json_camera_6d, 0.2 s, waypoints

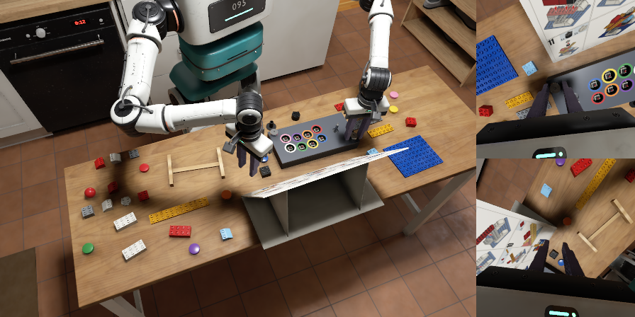R 29 26 1055, 1 56 83, -72 -58 39, 34. L 398 -81 1233, 1 56 83, -99 10 -6, 34. Base. Camera 1046, -1 -55 -83
{"right": {"position": [0.029, 0.026, 1.055], "rotation": [-0.696, 0.600, -0.395, -0.718, -0.576, 0.392], "gripper": 0.034}, "left": {"position": [0.398, -0.081, 1.233], "rotation": [0.117, 0.825, -0.553, -0.993, 0.101, -0.060], "gripper": 0.034}, "base": [0.000, 0.000, 0.000]}

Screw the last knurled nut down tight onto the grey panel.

{"right": {"position": [0.029, 0.026, 1.055], "rotation": [-0.689, 0.605, -0.398, -0.725, -0.570, 0.388], "gripper": 0.034}, "left": {"position": [0.398, -0.081, 1.234], "rotation": [0.220, 0.810, -0.544, -0.975, 0.187, -0.118], "gripper": 0.034}, "base": [0.000, 0.000, 0.000]}
